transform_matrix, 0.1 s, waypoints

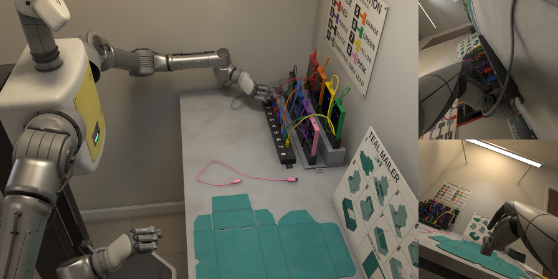R 275 -237 100, 84 31 -44, 47 -2 88, 9, tips 17 33 122, 18 68 124, 7 47 81, -11 44 71. L 730 468 64, 94 2 -33, -3 100 -4, 7, tips 17 -35 123, 18 -69 124, 7 -47 77, -11 -44 71. Base. Camera 398 -912 1025, 4 76 -65, 100 -8 -4
right matrix: -0.266 0.467 0.843 0.275 0.950 -0.019 0.311 -0.237 0.161 0.884 -0.439 0.100; gripper: 0.009; thumb: 0.017 0.033 0.122; index: 0.018 0.068 0.124; middle: 0.007 0.047 0.081; ring: -0.011 0.044 0.071
left matrix: -0.329 -0.032 0.944 0.730 -0.048 0.999 0.018 0.468 -0.943 -0.039 -0.330 0.064; gripper: 0.007; thumb: 0.017 -0.035 0.123; index: 0.018 -0.069 0.124; middle: 0.007 -0.047 0.077; ring: -0.011 -0.044 0.071
base: 0.000 0.000 0.000

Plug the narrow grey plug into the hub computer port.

right matrix: -0.266 0.465 0.844 0.275 0.949 -0.026 0.314 -0.237 0.167 0.885 -0.434 0.100
left matrix: -0.344 -0.033 0.938 0.715 -0.050 0.999 0.017 0.464 -0.938 -0.041 -0.345 0.064; gripper: 0.008; thumb: 0.017 -0.034 0.123; index: 0.018 -0.066 0.124; middle: 0.007 -0.047 0.079; ring: -0.011 -0.044 0.072
base: 0.000 0.000 -0.001
